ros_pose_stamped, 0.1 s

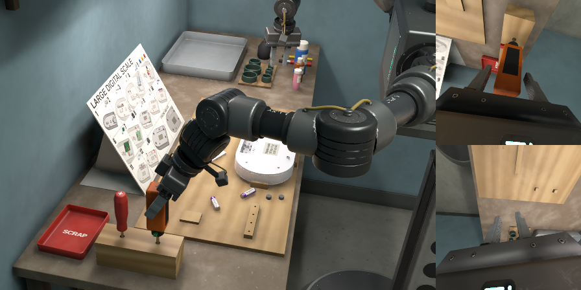R 443 -291 200, 4 -13 -99, 94 33 0, 30. L 608 514 186, 50 1 -87, -1 100 0, 70. Base. Camera 311 1421 936, 16 -83 -53, -98 -21 5
right_pose: {position: {x: 0.4433, y: -0.2906, z: 0.1999}, orientation: {x: 0.578, y: 0.813, z: -0.042, w: 0.056}}
right_gripper: {position: 0.0300}
left_pose: {position: {x: 0.6079, y: 0.5139, z: 0.1862}, orientation: {x: -0.004, y: 0.967, z: 0.003, w: 0.256}}
left_gripper: {position: 0.0698}
base: {forward: 0.0000, left: 0.0000, turn_left: 0.000}

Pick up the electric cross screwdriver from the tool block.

right_pose: {position: {x: 0.4433, y: -0.2908, z: 0.1997}, orientation: {x: 0.578, y: 0.813, z: -0.042, w: 0.055}}
left_pose: {position: {x: 0.6141, y: 0.5136, z: 0.1749}, orientation: {x: -0.004, y: 0.966, z: 0.003, w: 0.258}}
base: {forward: -0.0001, left: 0.0000, turn_left: 0.000}
